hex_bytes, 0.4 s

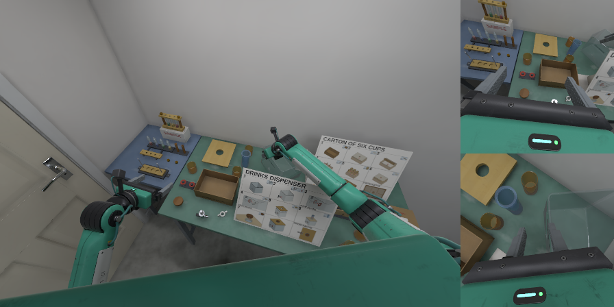R 200 706 597, -17 86 49, 89 -8 45, 42. L -279 551 330, 24 54 81, 96 1 -29, 110. Base. Camera 897, 0 76 65, 100 0 0

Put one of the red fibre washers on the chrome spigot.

80A7F18028008008009E57F97EC8008008008000008D8BCE752
